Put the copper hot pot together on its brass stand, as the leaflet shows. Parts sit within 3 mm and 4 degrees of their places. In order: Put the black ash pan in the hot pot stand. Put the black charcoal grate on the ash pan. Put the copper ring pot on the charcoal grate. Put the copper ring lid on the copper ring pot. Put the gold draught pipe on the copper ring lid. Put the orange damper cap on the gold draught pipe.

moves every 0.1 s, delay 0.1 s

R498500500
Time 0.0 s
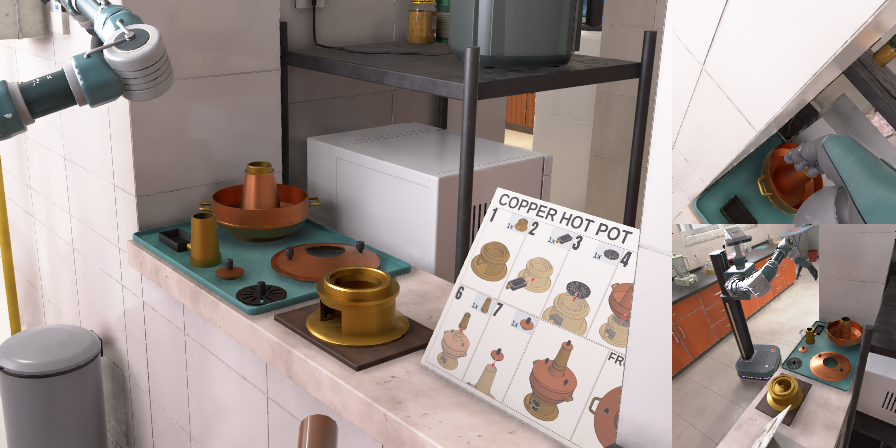C518 R390569687499600500560500580096t515488623i521606624m504606625r487607622l472604602e419548604

B502500495
B507501483
R499499500 B514502466
B521502449
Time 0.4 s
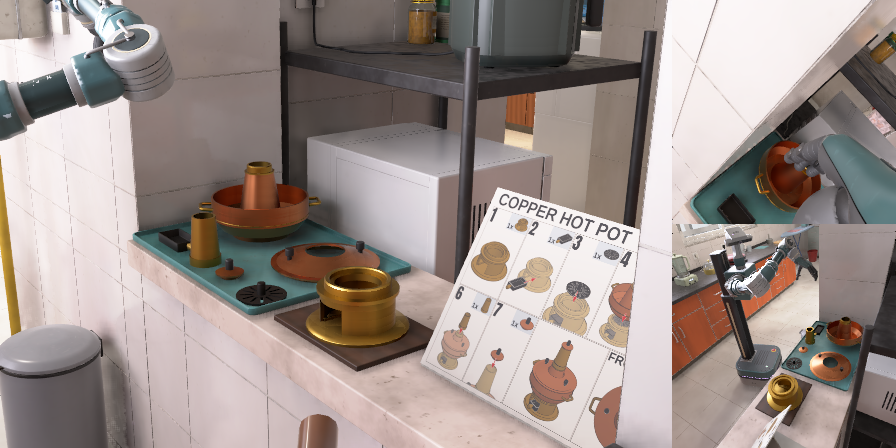C518 R395569686499600500563500577096t515488623i521606624m504606625r487607622l472604602e421548601

B526502436
B530502428
B531502425
R498499499 B530502428
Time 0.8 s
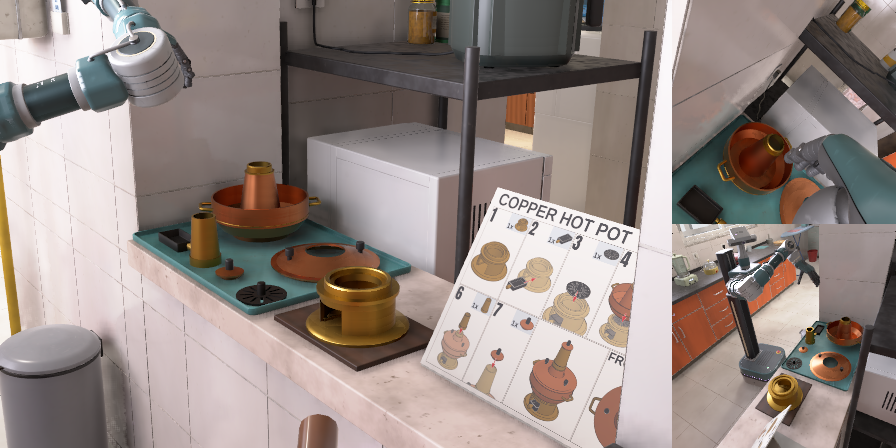C518 R417569675499600500577501564096t515488623i521606624m504606625r487607622l472604602e426548587

B527502435
B522502446
B516501460
B508501477
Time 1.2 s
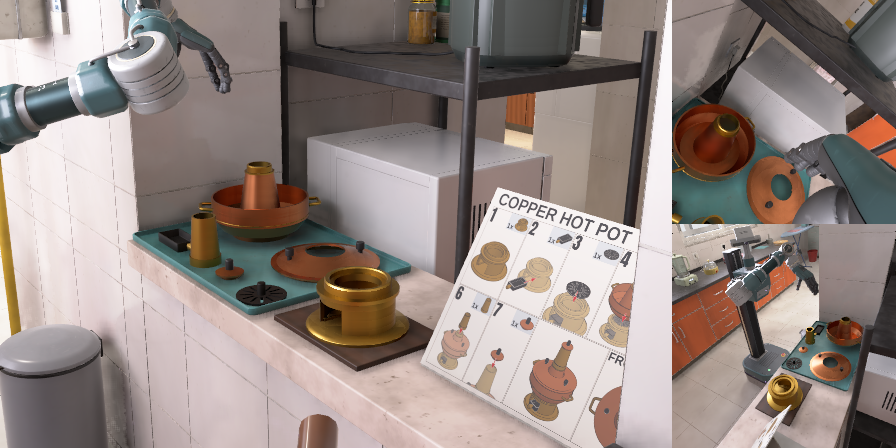C518 R434569663499600500586501551096t515488623i521606624m504606625r487607622l472604602e429548575

hold
hold
hold
hold
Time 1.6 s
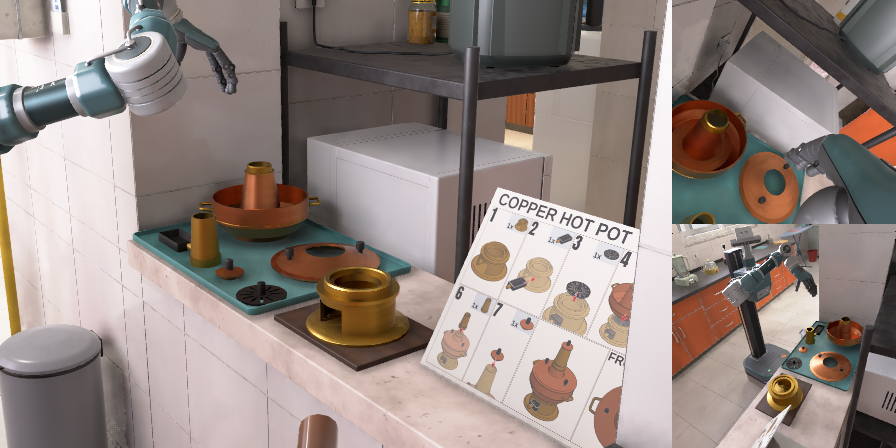C518 R434569662499600500587500550096t515488623i521606624m504606625r487607622l472604602e428548574

hold
hold
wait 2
Rr500499500
Ri501500500m501500500r500480501l501492504
